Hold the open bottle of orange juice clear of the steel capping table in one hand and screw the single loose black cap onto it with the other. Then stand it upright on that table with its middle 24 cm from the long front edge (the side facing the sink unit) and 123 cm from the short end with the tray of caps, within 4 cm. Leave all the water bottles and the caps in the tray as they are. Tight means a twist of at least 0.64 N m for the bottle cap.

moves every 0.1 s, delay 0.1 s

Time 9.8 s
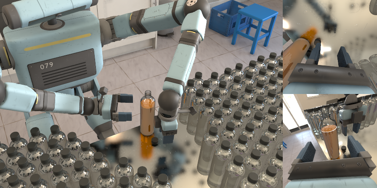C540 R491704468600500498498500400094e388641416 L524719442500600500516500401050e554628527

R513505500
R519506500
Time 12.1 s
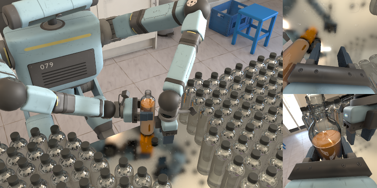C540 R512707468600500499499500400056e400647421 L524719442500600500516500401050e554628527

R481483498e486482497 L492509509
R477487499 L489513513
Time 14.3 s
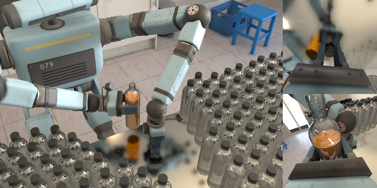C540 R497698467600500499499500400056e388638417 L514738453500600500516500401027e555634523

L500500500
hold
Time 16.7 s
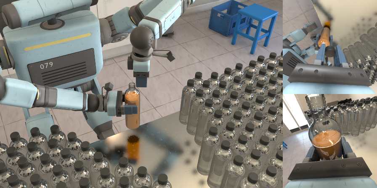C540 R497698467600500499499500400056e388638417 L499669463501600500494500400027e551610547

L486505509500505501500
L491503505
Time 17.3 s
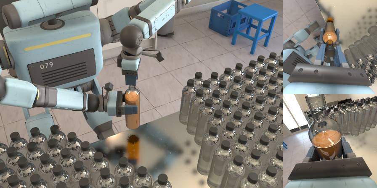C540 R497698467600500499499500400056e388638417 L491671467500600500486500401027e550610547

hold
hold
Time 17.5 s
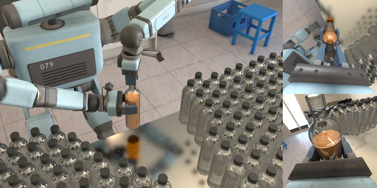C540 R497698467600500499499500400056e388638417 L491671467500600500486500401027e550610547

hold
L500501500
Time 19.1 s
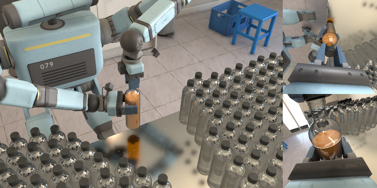C540 R497698467600500499499501400056e388638417 L492675466500600500539500408027e549608546

L500506501500498500500
L500505500
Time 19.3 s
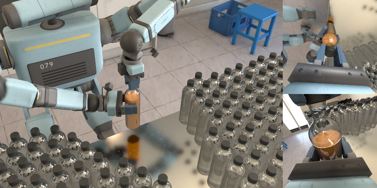C540 R497698467600500499499500400056e388638417 L492676467500600500543500410027e549608546

hold
hold
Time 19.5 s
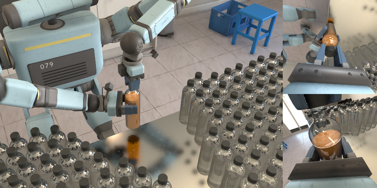C540 R497698467600500499499500400056e389638417 L492677467500600500544501410027e549608546

L500501500500516499500e506508498
L500502500500532499500
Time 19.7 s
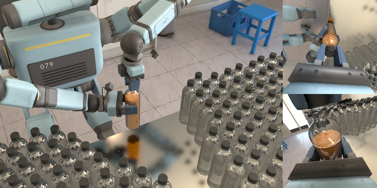C540 R497698467600500499499500400056e389638417 L492677467500600501544501410027e549608546

L501502500500544500500
L500501501499551500500e511518496
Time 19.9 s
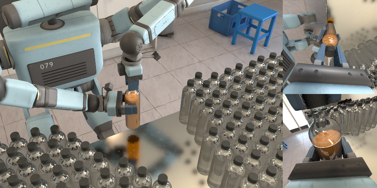C540 R497698467600500499499500400056e389638417 L492677467500600501514501401027e552613544

L500501501499554500500
L500502500500555500500e511519495
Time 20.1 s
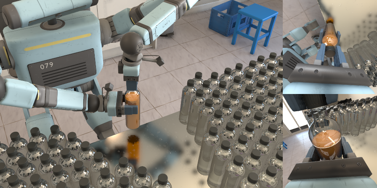C540 R497698467600500499499500400056e389638417 L491677467500600500475500403027e554616544

L501502500500555500500
L501502500500555500500e509518495
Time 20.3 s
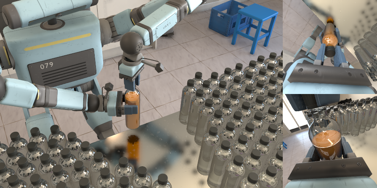C540 R497698467600500499499500400056e389638417 L491677467500600500447500415027e555619543

L501501501500555500500
L501502501500555500500e502505499
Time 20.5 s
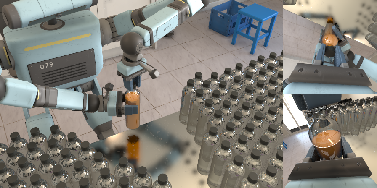C540 R497698467600500499499500400056e389638417 L492677467500600500417500444027e557622542

L501502501500555499500
L500501500500555499500e500500499
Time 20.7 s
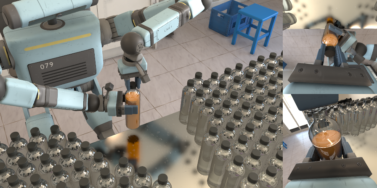C540 R497699467600501499499500400056e389638417 L492677467499600500402500482027e558624542

L501501500500554500500
L501502500500554500500e501502500
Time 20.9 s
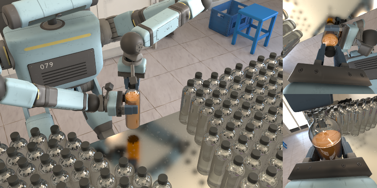C540 R497698467600500499499500400056e389638417 L492677467500600500403500523027e558624542

L501502500500555500500e499498501
L500501500500555499500
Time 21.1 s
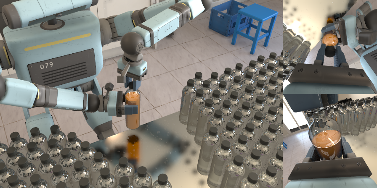C540 R497699467600501499499500400056e389638417 L492677467500600500419500559027e558625542

L500501500500555499500e499498500
L501502500500555500500
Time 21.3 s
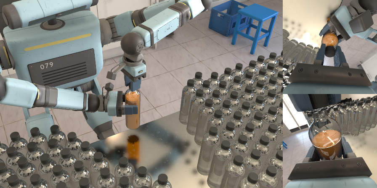C540 R497698467600500499499500400056e389638417 L492677467500600500449500586027e558624542

L501502500500555500500e500500500
L501502500500554499500
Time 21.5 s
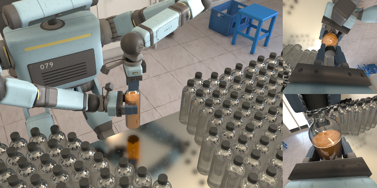C540 R497698467600500499499500400056e389638417 L492677467500600500488500599027e558624542

L500501500500550499500e501503498
L501501499500544500500e498496501
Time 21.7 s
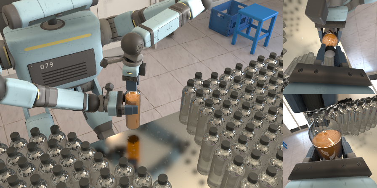C540 R497698467600500499499500400056e389638417 L492677467500600500528500596027e558625541

L501502500500537500500
L500501501500532499500
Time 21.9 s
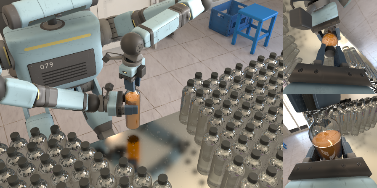C540 R497698467600500498498500400056e389638417 L492677466499600500557500582027e558624542

L500501500500526499500
L500502500500519499500
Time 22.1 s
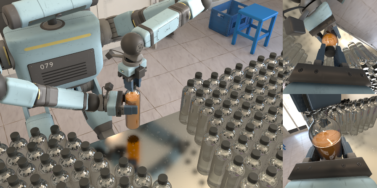C540 R497698467600500496496500400056e389638417 L492677467500600500573500568027e558624542

L500501500500513500500
hold
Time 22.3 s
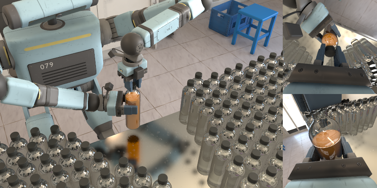C540 R497698466600500495495500400056e389638418 L492677466500600500580500559027e558625541

hold
hold
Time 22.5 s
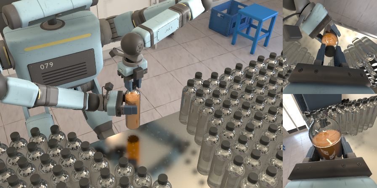C540 R497698467600500495495500400056e389638418 L492677466500600500582500557027e558625541

R500499502500496499534
hold
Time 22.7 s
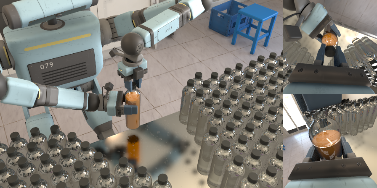C540 R497698467600500496496500400056e389638418 L492677466500600500582500557027e558625541

hold
L500500500500502500500
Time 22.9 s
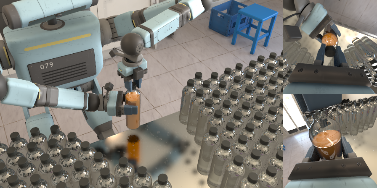C540 R497698467600500496496501400069e389638417 L492678467500600500583500555027e558625541

hold
hold
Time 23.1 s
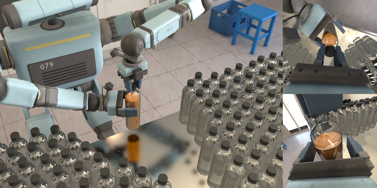C540 R497698467600500498498500400090e389638417 L492678466500600500584500554027e559626541

R495500500e498496500
R486500500
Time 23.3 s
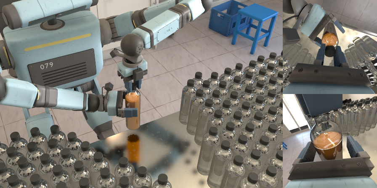C540 R497698467600500499499500400090e389638417 L492678466500600500584500554027e559626541

R476500500 L503498498
R467500500 L510499494
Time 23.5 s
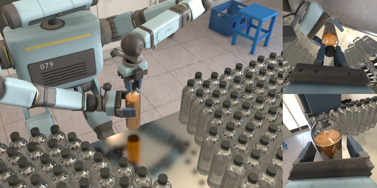C540 R494698467600500499499500400090e387637417 L492678467500600500584500554027e559625541

R465500500e478494493 L518500490e498493506
R470500500 L525500487e498493507
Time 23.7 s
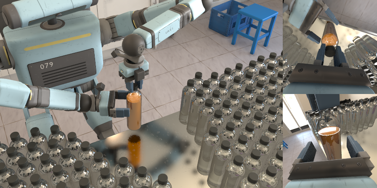C540 R487698467600500499499500400090e382637414 L494678465500600500584500554027e559626541

R477499501 L530498485
R484500500 L532499483
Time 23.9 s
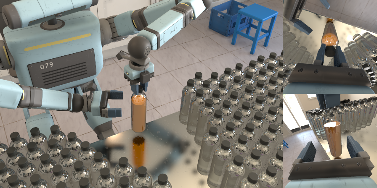C540 R480698467600500499499500400090e378635413 L499679462500600500584500554027e559624543

R491501500 L533501482
L533501482
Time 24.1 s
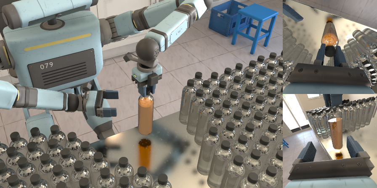C540 R476698467600500499499500400090e375635412 L507679459500600500584500554027e559625543

L533501482
L533501482
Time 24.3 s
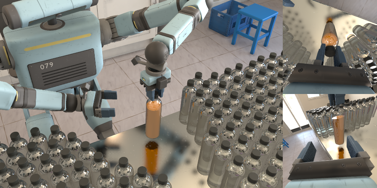C540 R475698467600500499499500400090e375635412 L514679455500600500584500554027e560627543

L533500482e503509495
L533500482
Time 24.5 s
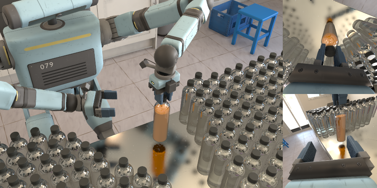C540 R476698467600500499499500400090e375635412 L521680450500600500584500554027e560628542

L533501482
L533501483
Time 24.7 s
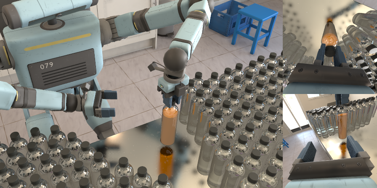C540 R476698467600500499499500400090e375635412 L529680446500600500584500554027e561630541

L532501483
L531501483
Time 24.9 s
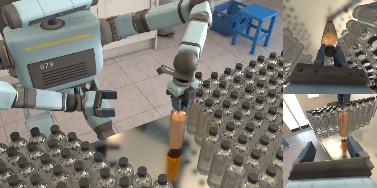C540 R476698467600500499499500400090e375635412 L536681442500600500584500554027e561631539

L527504485
L521508488
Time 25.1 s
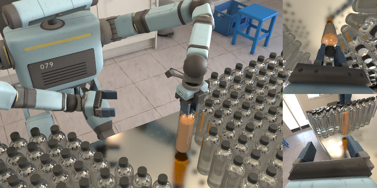C540 R476698467600500499499500400090e375635412 L543681439500600500584500554027e561632537

L513509493e498500494
L506509497e497496497
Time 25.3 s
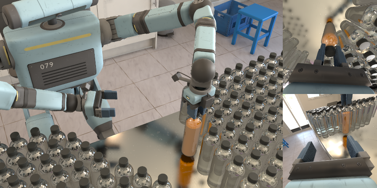C540 R476698467600500499499500400090e375635412 L549684435500600500584500554027e560634535

L501506499e498497498
L500504500e499499499
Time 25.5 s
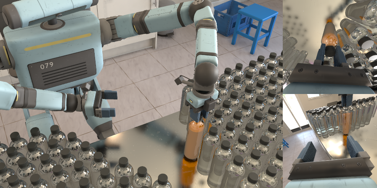C540 R476698467600500499499500400090e375635412 L550686435500600500584500554027e560633534

L500502500
hold
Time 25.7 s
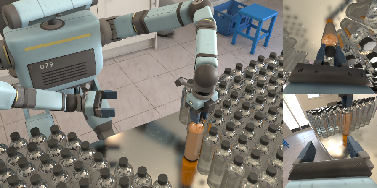C540 R476698467600500499499500400090e375635412 L550687435500600500584500554027e560633534

hold
L500501500500500500519
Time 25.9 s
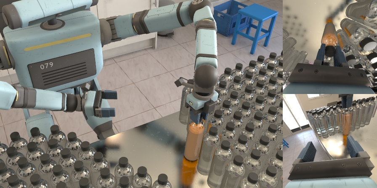C540 R476698467600500499499500400090e375635412 L550687435500600500584500554027e560633534

hold
hold
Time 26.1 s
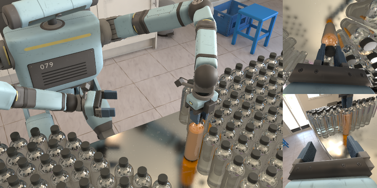C540 R476698467600500499499500400090e375635412 L550687435500600500584500554027e560633534

hold
hold
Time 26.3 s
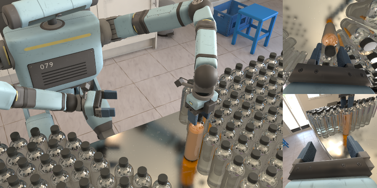C540 R476698467600500499499500400090e375635412 L550687435500600500584500554046e560633534

hold
L500494500
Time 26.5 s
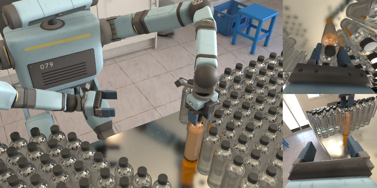C540 R476698467600500499499500400090e375635412 L550687435500600500584500554046e560633534

L500485500
L499475502
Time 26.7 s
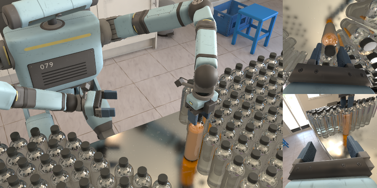C540 R476698467600500499499500400090e375635412 L550686435500600500584500554046e559632534

L497466507
L497465511
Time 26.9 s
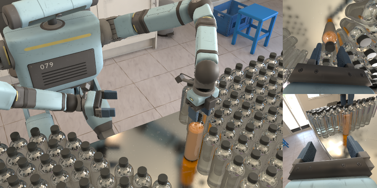C540 R476698467600500499499500400090e375635412 L550679436500600500584500554046e559629536

L497470512
L497478510
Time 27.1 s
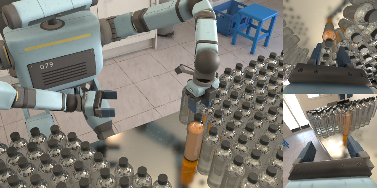C540 R476698467600500499499500400090e375635412 L549672438500600500584500554046e558626538

L498486507
L499492504
